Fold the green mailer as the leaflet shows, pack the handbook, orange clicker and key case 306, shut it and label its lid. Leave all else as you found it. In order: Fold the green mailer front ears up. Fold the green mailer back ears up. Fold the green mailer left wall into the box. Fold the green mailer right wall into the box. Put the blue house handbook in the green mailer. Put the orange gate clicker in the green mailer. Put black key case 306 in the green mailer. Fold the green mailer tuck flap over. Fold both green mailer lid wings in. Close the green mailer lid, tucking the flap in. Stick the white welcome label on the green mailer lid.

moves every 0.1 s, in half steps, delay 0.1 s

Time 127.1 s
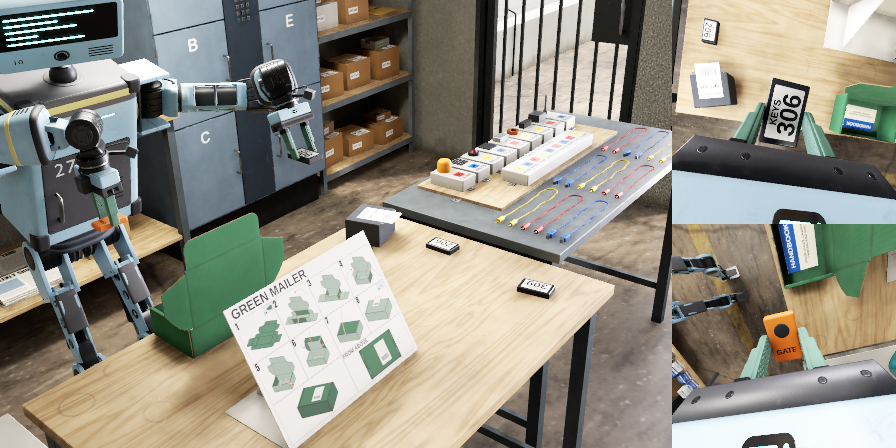C526 R366672624505600505572500430039e286623616 L470674712530590470430500429052e436656797

R500530500501500502500e509556482 L498530499501500502500e506536493
R498548499503500503500e512584474 L498550499e511558491
R501552498e510592474 L501554498502500501500e510566493
R500550500e509586477 L502550501e510562495
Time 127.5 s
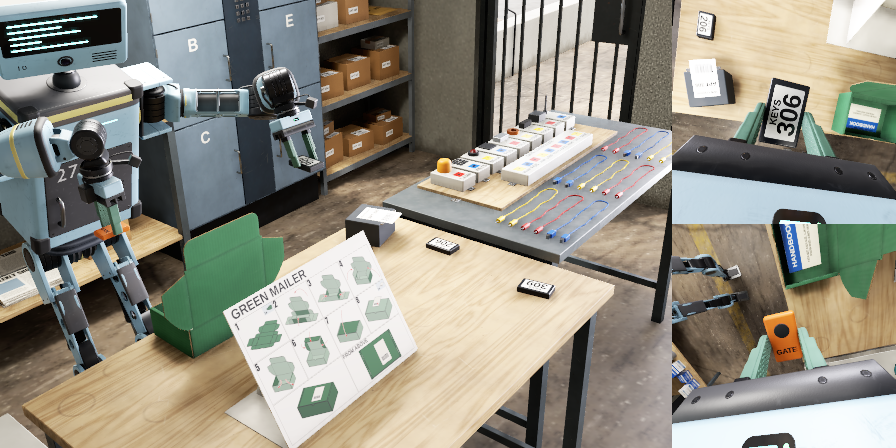C526 R366679624504600506572502430039e288634613 L471681712529591471430500429052e437663796

R499540502e509574484 L500538500e509556496
R499536502e508570486 L499534502e509554496
R500534500e510570488 L499534502498500499500e507554496
R500532500e509564490 L500532500e506550495
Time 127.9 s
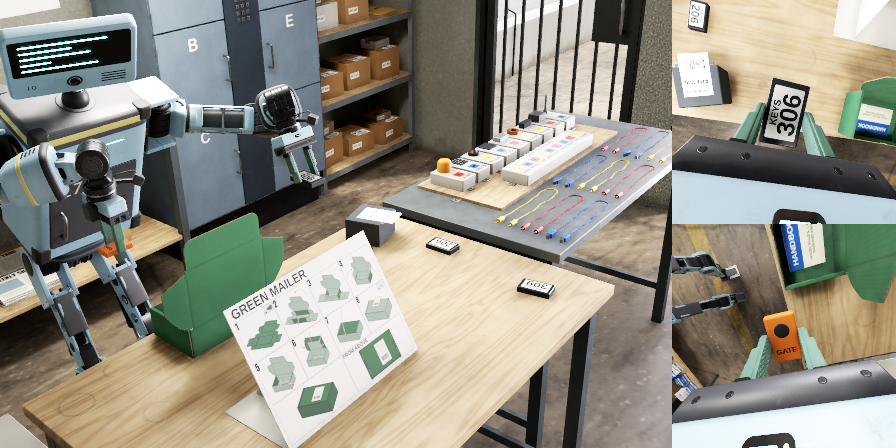C526 R366689624504600506572501430039e289652609 L471692712529591472430500429052e439676795

R499530502498500499500e509558492 L500528500e506544495
R499524502e510556493 L500520500499500498500e506540493
Re512550495 L498512499e507534491
L498500499e504518495
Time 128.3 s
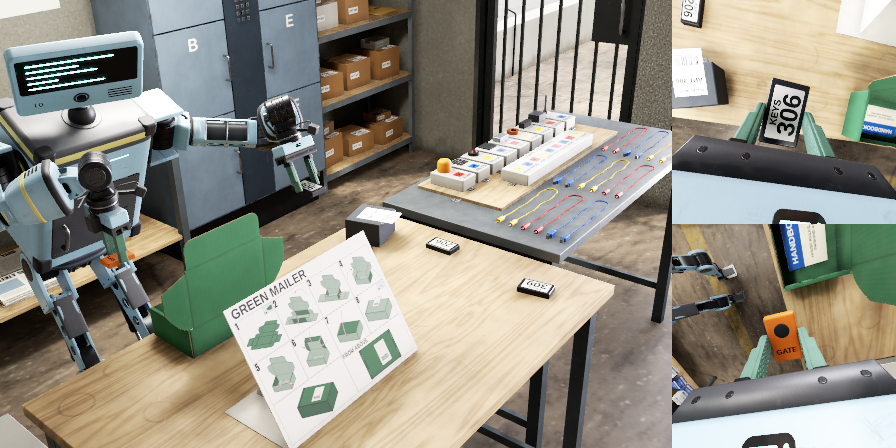C526 R366696624505600505571500430039e291665607 L471698712530591471430500429052e440686794

R500496500498500499500 L500496500
hold
hold
hold
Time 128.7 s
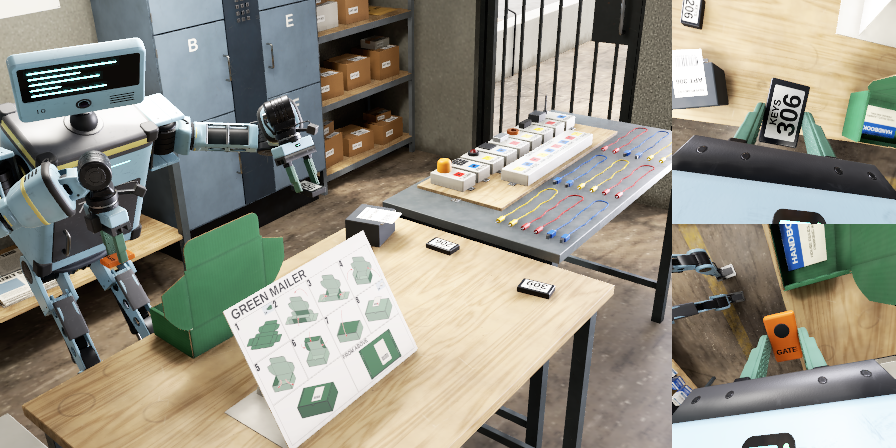C526 R366695624505600504571499430039e292668607 L471698712530591470430500429052e441688793

R536534506e525494507
R573564515e547488516
R587576517500498500500e569506522
R587574517e569524526
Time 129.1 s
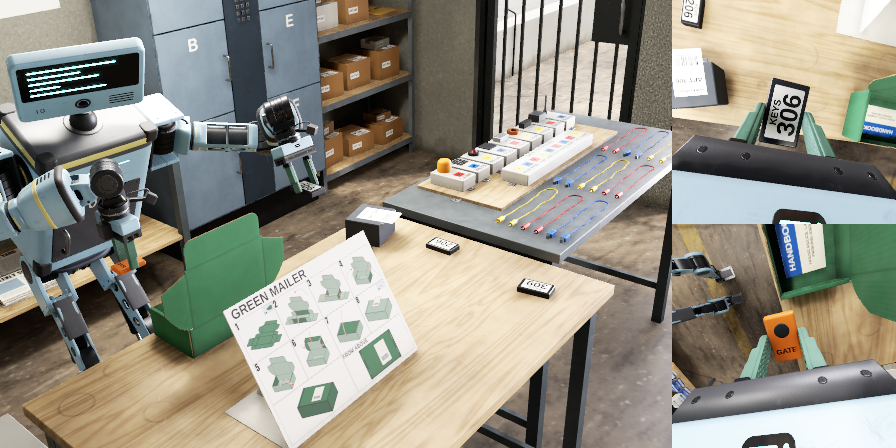C526 R374702626504600505572500430039e298667608 L470698712530591470430500429052e441688793

R585576516e572532531
R587574517
R586582519500498500500
R580568517
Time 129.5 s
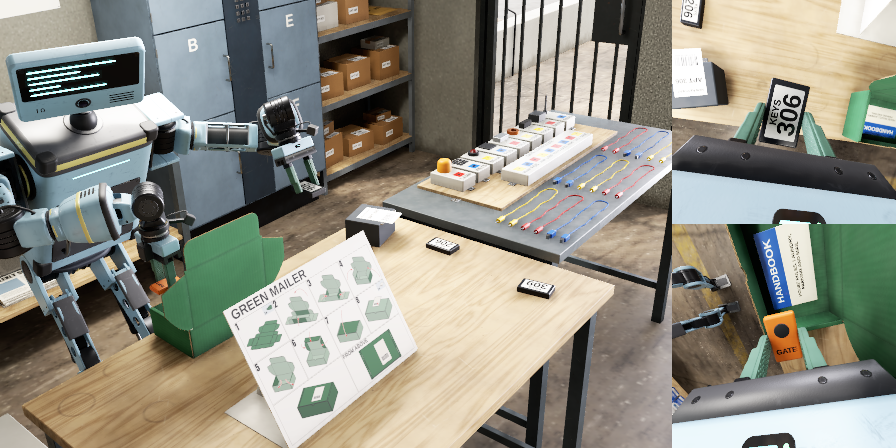C526 R392719630504600505572501431039e314673615 L470698712530591471430500429052e441688793

R549544510
hold
R502500501
hold
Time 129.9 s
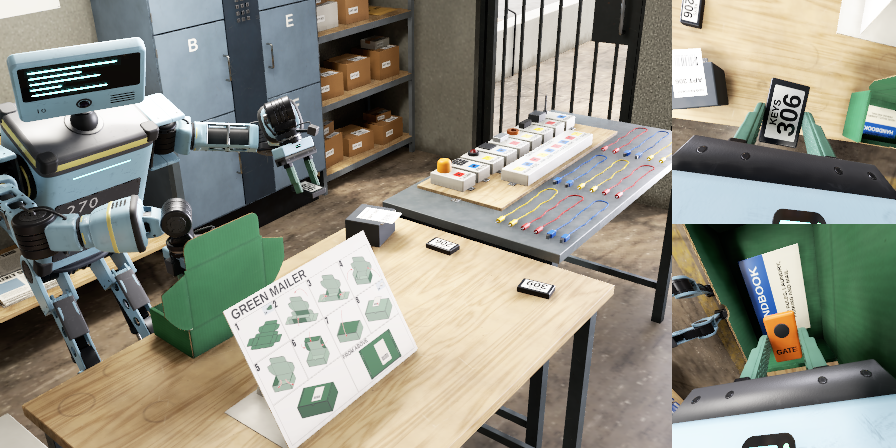C526 R404728632504600505573501431039e324677622 L471698712530591470430500429052e441688793

hold
hold
hold
hold
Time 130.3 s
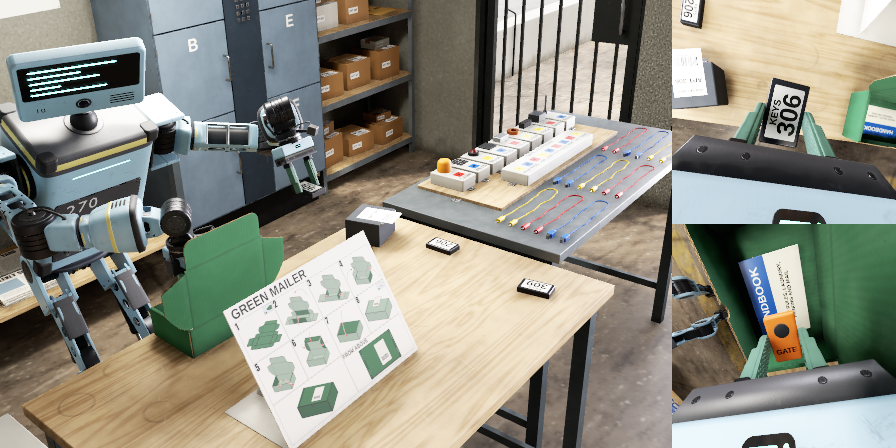C526 R404728632505600505573500431039e324677622 L471698712530591470430500429052e441688793

hold
R499524504
R496548507
R494560507
R497560503
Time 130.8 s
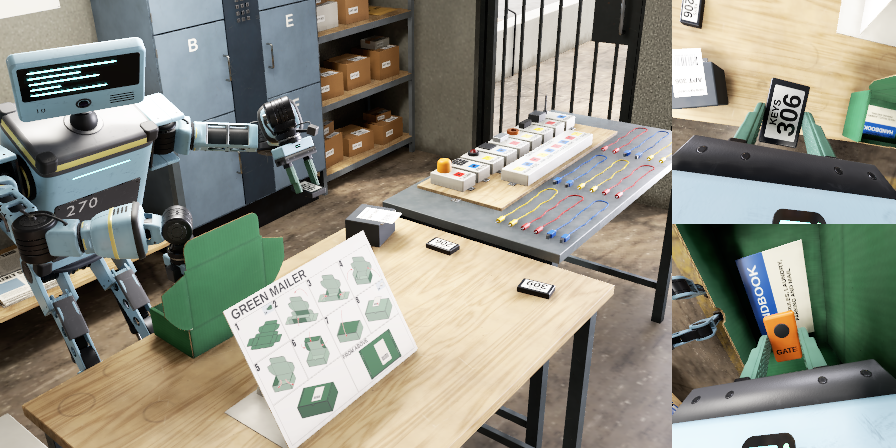C526 R403735633505600505573500431039e324680622 L471698712530591470430500429052e441688793

R498562501
R499556502
R499544502
R500528500
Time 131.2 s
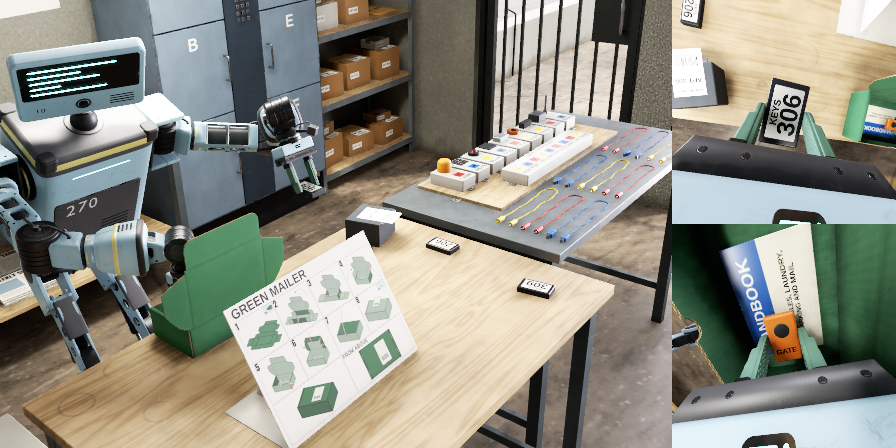C526 R403747634505600506573501431039e323687623 L471698712530591470430500429052e441688793

R500514500
hold
hold
hold
R501500498
